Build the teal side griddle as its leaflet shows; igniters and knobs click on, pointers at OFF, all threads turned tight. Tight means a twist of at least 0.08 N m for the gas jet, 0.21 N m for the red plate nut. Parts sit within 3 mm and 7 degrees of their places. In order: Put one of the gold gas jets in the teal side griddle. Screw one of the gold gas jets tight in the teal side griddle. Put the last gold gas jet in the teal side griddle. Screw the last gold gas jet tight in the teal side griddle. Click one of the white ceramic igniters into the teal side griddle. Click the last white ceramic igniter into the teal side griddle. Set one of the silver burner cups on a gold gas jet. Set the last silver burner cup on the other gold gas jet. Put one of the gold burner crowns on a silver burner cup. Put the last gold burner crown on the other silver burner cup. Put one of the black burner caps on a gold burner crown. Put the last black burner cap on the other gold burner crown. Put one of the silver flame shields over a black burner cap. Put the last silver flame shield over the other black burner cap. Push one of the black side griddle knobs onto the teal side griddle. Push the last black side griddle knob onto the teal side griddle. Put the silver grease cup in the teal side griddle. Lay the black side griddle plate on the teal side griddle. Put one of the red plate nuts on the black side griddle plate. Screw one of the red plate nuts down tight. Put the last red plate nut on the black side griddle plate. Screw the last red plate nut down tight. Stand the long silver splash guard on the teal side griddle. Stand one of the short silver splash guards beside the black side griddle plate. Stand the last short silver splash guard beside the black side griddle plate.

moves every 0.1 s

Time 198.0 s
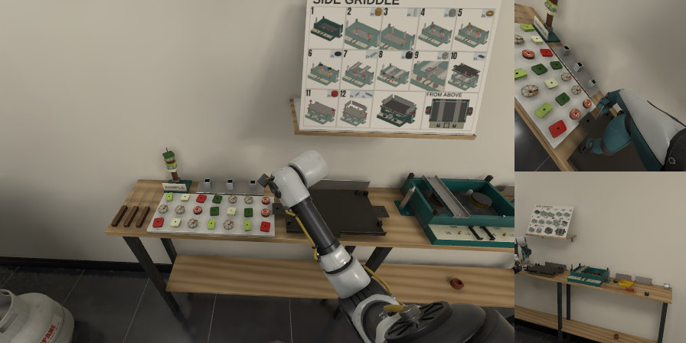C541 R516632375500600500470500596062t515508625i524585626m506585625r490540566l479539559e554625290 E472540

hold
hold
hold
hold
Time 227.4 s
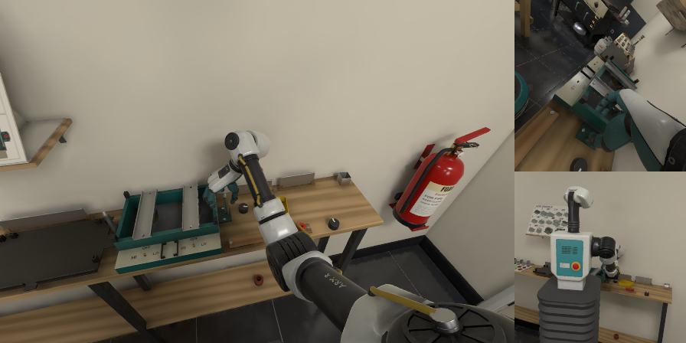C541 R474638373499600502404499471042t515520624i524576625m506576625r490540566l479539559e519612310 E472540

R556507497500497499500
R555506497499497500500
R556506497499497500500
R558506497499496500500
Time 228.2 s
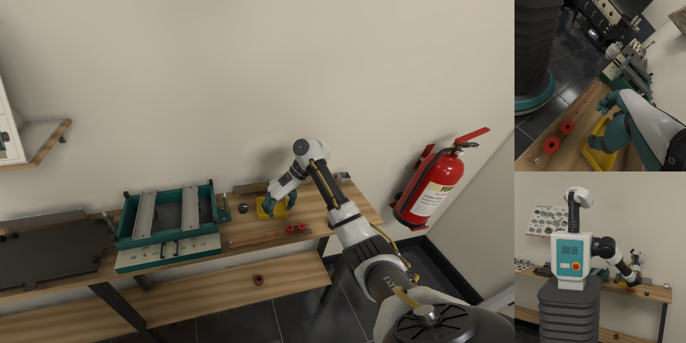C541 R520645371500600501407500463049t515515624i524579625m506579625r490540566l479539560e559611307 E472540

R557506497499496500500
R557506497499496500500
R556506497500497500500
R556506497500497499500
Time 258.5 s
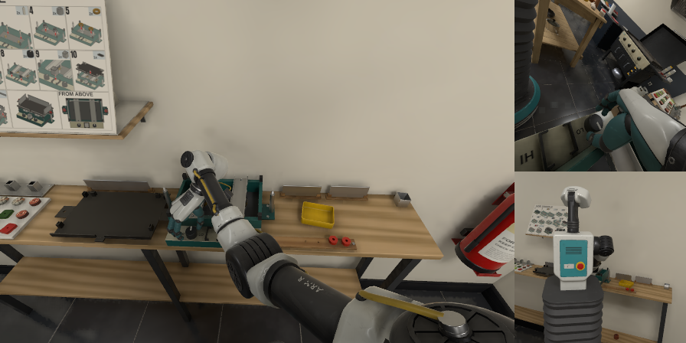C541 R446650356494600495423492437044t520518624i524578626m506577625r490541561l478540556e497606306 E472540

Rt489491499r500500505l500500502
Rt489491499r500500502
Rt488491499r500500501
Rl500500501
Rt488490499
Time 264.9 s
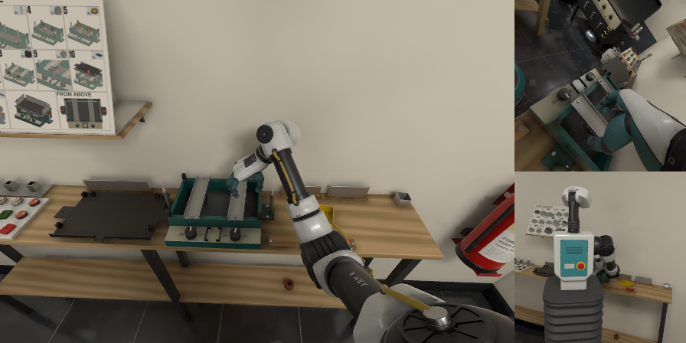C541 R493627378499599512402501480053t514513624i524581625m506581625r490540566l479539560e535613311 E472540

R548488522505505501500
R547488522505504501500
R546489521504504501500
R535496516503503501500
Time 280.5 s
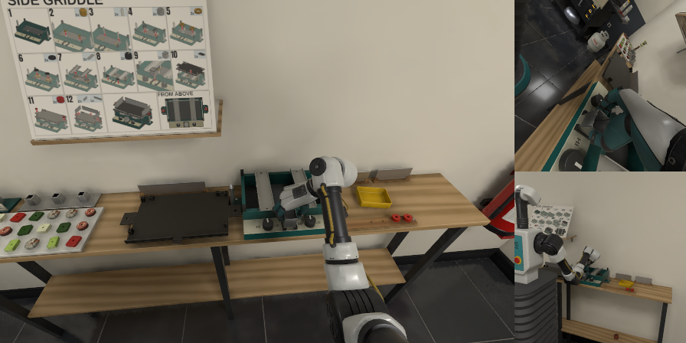C541 R524644365498598520400500491035t516522624i524572625m506571625r490543556l478542551e543620286 E495540

hold
R500499499503499503500
R501499498508498508500
R502500497509498509500
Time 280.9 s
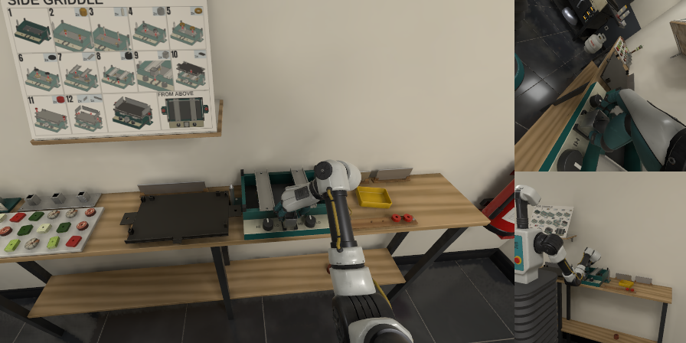C541 R524644365492596526401494489035t516522624i524572625m506571625r490543556l478542551e546622284 E495540

R501501497
R499502498
R499501498499500499500
R499501499497500496500t501521495
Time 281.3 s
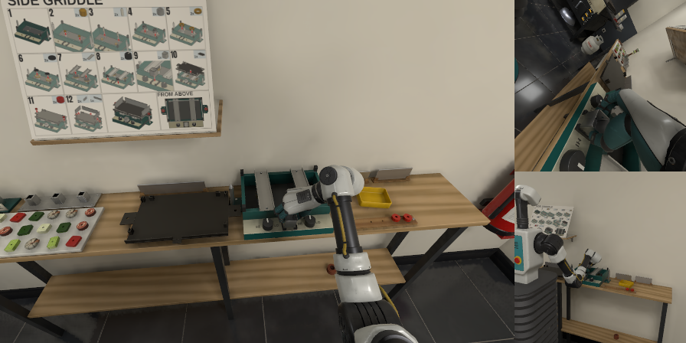C541 R524645364490595528401493488035t516522624i524571625m506571625r490543556l478542551e548623282 E495540

R498502501495500493500
R496503502493500492500
R496503501495500494500
R497503500
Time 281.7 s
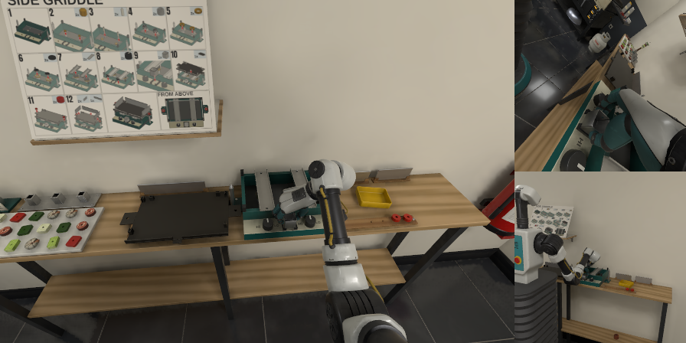C541 R523647365498598521401500488035t516522624i524571625m506571625r490543556l478542551e543621285 E495540

R499504499
R499503499
R499498499
hold
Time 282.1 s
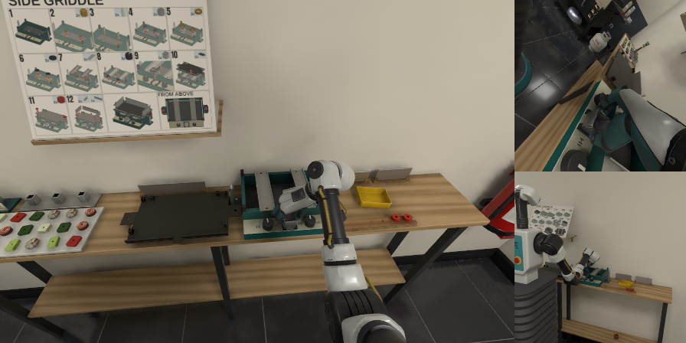C541 R523648365498598521401501489035t515522624i524571625m506571625r490543556l478542551e542621286 E495540

hold
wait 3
Rt501520495i499490498m500491497
R500499498t500510498i499495499m500496499
Rt500499500i500501500m500501500
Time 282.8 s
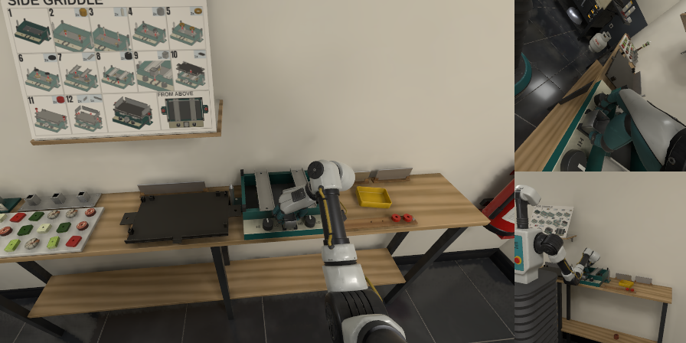C541 R523648365498598521401500489036t515521624i523572625m506572625r490543556l478542551e543621285 E495540

Rt500498500i500502500m500502500
R499499499t500496500i500504500m500504500
Rt500494500i500507500m500507500r500498502l500499502
Ri500505500r500499504l500499503
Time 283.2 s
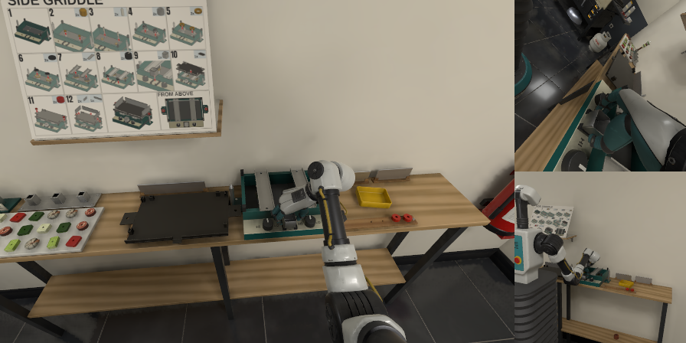C541 R523648365498598521401501489047t515516624i524578625m506578625r490542557l478541552e543621285 E495540

Rt500497500m500503500r500498507l501498506
Rl500499504
Rr500500503l500500503
Rr500500502l500500502
Rr500500502
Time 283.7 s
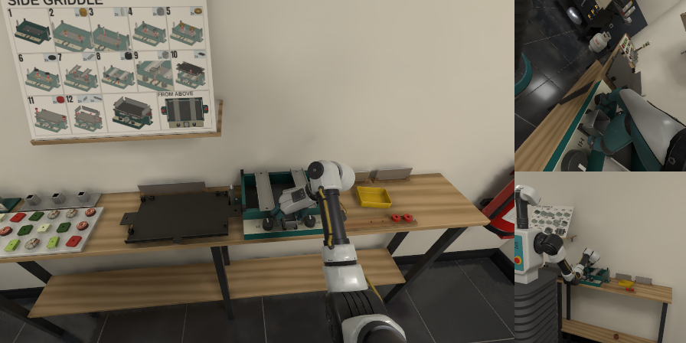C541 R523648365498598521401501489050t515514624i524579625m506579625r490541564l478540558e543621285 E495540

hold
Rr500500502l501500501
R499496499r500499501
R499486499
R499477499l500499501
R500474499
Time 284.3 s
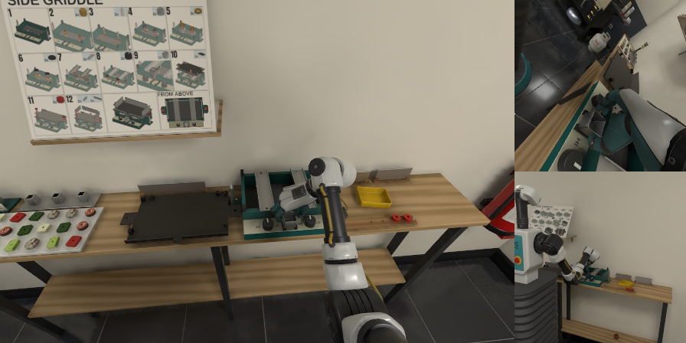C541 R523643365498598521401501489050t515514624i524579625m506579625r490540566l479540559e543620286 E495540

R500477499
R499485499
hold
hold
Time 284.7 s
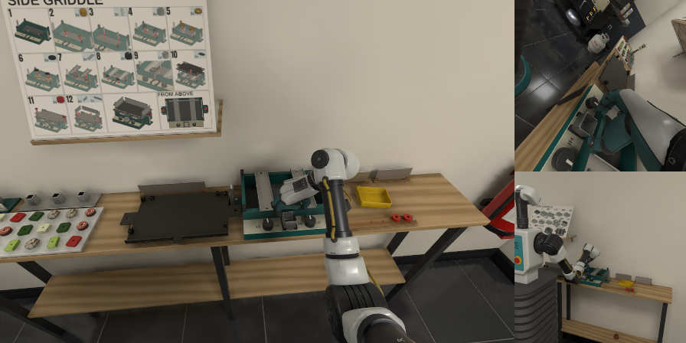C541 R523638365498598521401500489050t515514624i524579625m506579625r490540566l478539560e543619288 E495540

hold
Rt500499500i500502501
Rt500493501i500509502m500505501r500500504l501500502
Rt500484501i499516501m499514501r499503528l502496514
Rt500478499i498521498m498522500r496531552l499512540
Rt500482498i498515498m498520499r496555548l493545545
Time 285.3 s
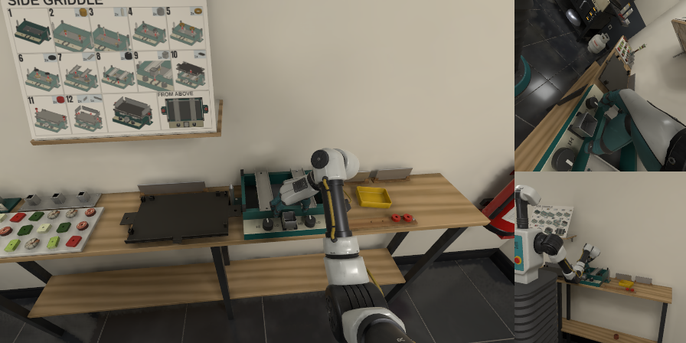C541 R523638365498598521401500489082t515498625i523596626m506594626r489545599l480536580e543619288 E495540

Ri498510498m498513499r499561523l491565524
Rr501537503
Rr501516498l499523493
Rl501508496
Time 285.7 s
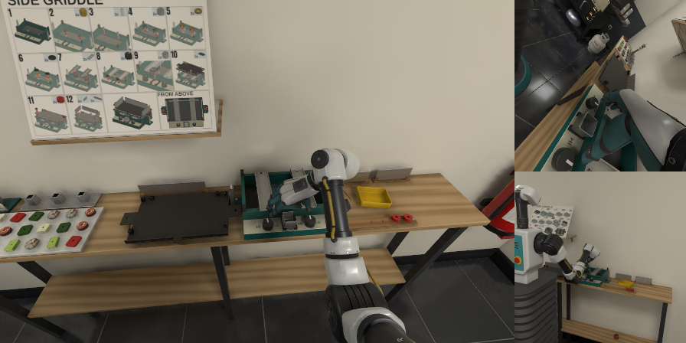C541 R523638365498598521401500489096t515488623i521606624m504606625r488605622l471601604e543619288 E495540

R502498496500503500500
R505497491500508500500
R509497486500513501500
R511497483500517502500
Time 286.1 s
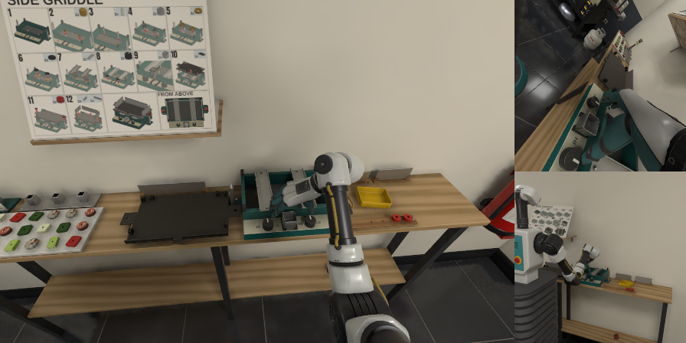C541 R526637362500598521400500498096t515488623i521606624m504607625r487607622l472604602e545622284 E495540

R513496481499519502500
R513496481499520502500
R513496481500520502500
R512497481500520502500
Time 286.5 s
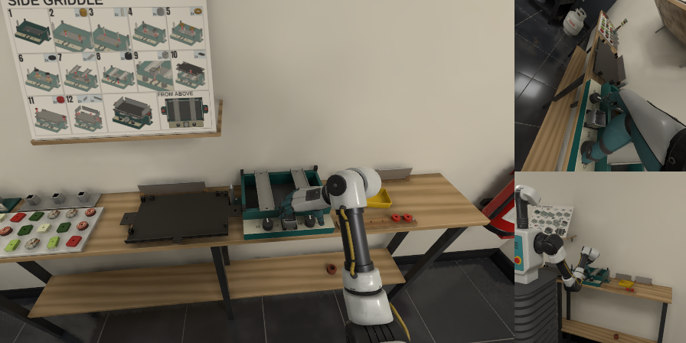C541 R531636355502598520403497525096t515488623i521606624m504607625r487607622l472604602e552627273 E495540

R512497481500520502500
R513497481499520502500
R512496483499518502500
R509497487500514501500
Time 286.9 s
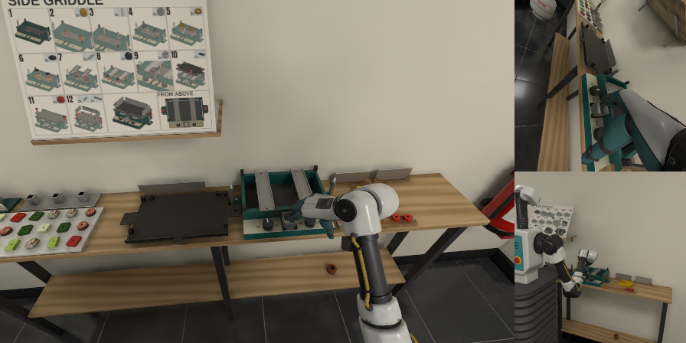C541 R536636348504598519414494550096t515488623i521606624m504607625r487607622l472604602e558631262 E495540

R505498492500509500500
R501498496500504500500
hold
hold
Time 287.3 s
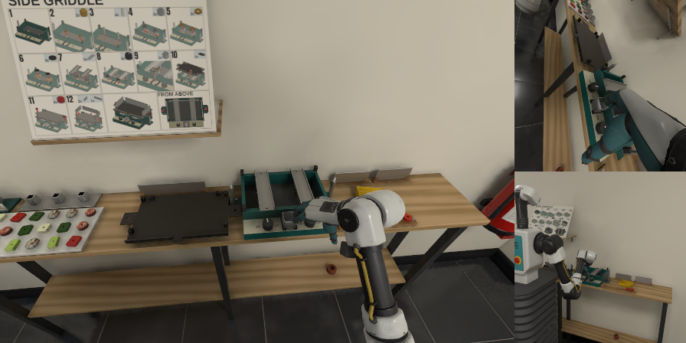C541 R538635346505598518418494557096t515488623i521606624m504607625r487607622l472604602e558632259 E495540

hold
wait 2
B500502500
B500507500
B500514500
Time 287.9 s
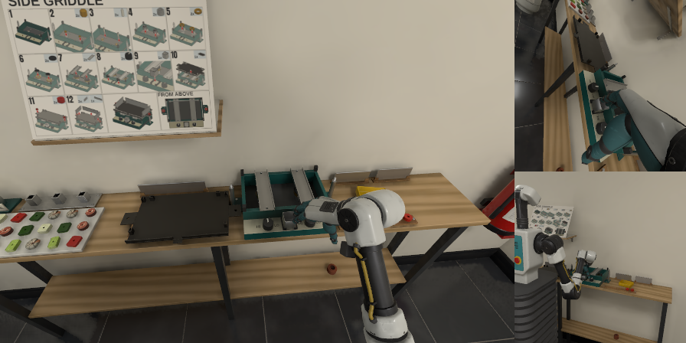C541 R537635346505598518418494557096t515488623i521606624m504607625r487607622l472604602e557632259 E495540

B499521500
R496498499 B499527500
B499534500
B499540500
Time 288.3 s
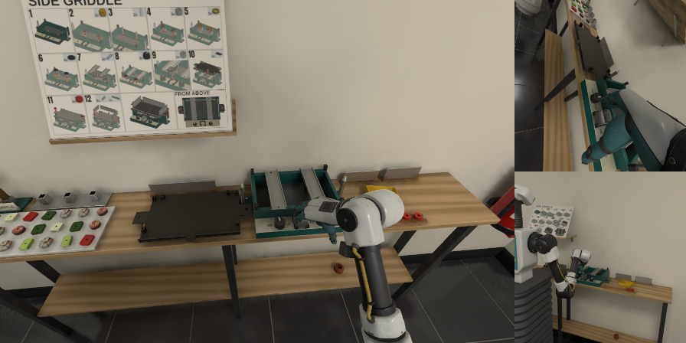C541 R537635346505598518418494557096t515488623i521606624m504607625r487607622l472604602e557632259 E495540

B499545500
B499549499
B499554499
B498558500
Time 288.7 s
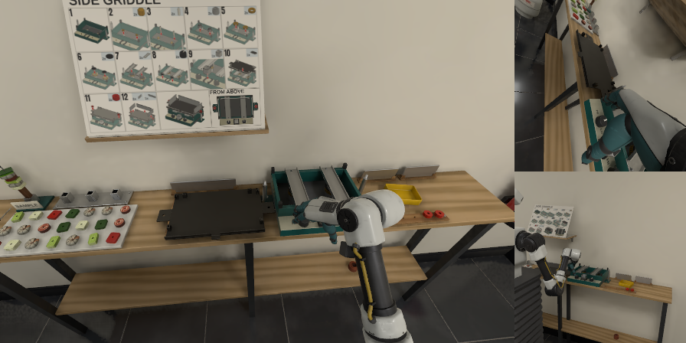C541 R537635346505598518418494557096t515488623i521606624m504607625r487607622l472604602e557632259 E495540

B498562500
B498565500
B499567500
B499568500
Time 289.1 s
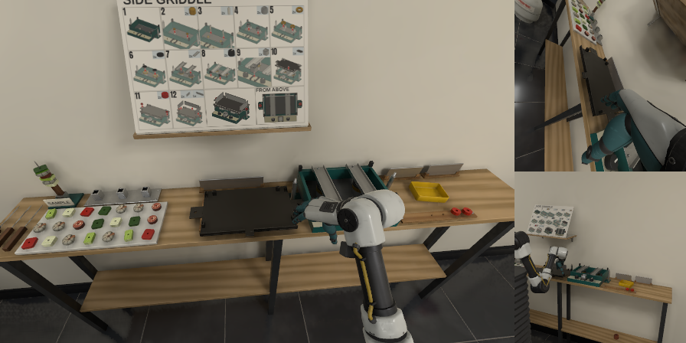C541 R538635346505598518418494557096t515488623i521606624m504607625r487607622l472604602e558632260 E495540

B498569500
B498568500
B498566499
B498565499
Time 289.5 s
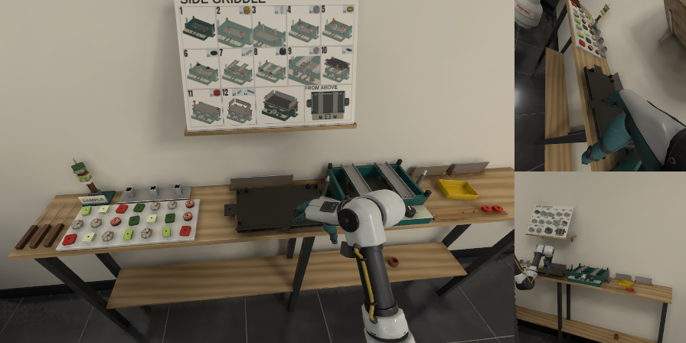C541 R538635346505598518418494557096t515488623i521606624m504607625r487607622l472604602e559632259 E495540

B498562500
B499560500
B499556500
B499551500
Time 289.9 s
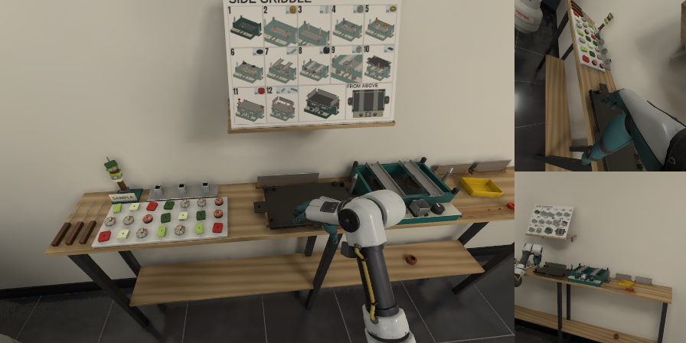C541 R538635346506598518418494557096t515488623i521606624m504607625r487607622l472604602e560632259 E495540

B499547500
B499542500
B499537500
B499530500
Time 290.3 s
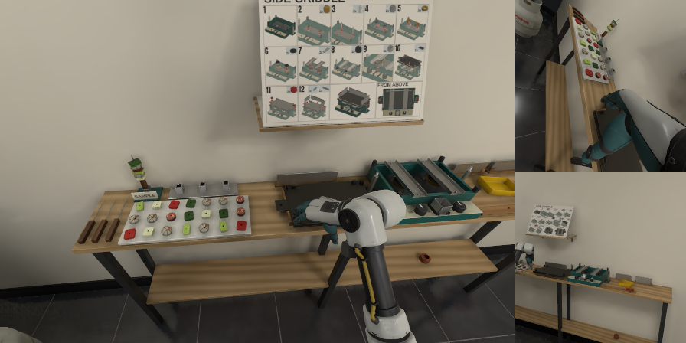C541 R539635346505598518418494557096t515488623i521606624m504607625r487607622l472604602e560632259 E495540

B499523499
B499517500
B500510500
hold
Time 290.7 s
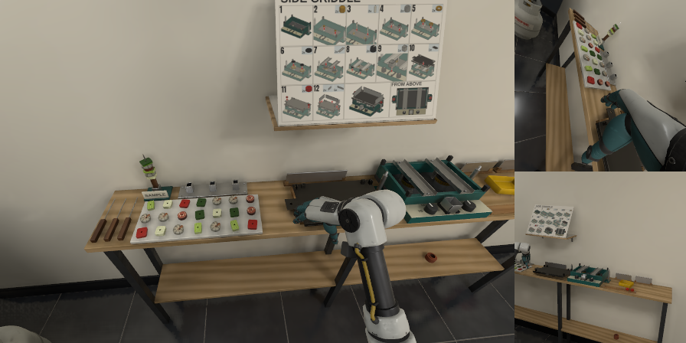C541 R539635346506598518418494557096t515488623i521606624m504607625r487607622l472604602e560632259 E495540

hold
hold
hold
hold
